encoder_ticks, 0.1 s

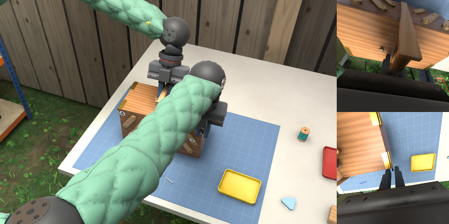R joints 108 18 -113 72 -68 74 -8, 949 -11 147, 5 7 -100, 83 -55 0, 12. L joints 113 30 -120 80 -41 74 -88, 871 111 164, -24 -36 -90, 83 -55 0, 16. Torso joints 545. Camera 690 -604 880, 18 68 -71, 97 -26 0
3277,2249,761,2864,1277,2895,1958,12,3332,2393,685,2964,1576,2888,1046,16,545

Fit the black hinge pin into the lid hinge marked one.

3277,2251,762,2867,1276,2893,1959,19,3327,2396,687,2963,1582,2889,1041,0,545
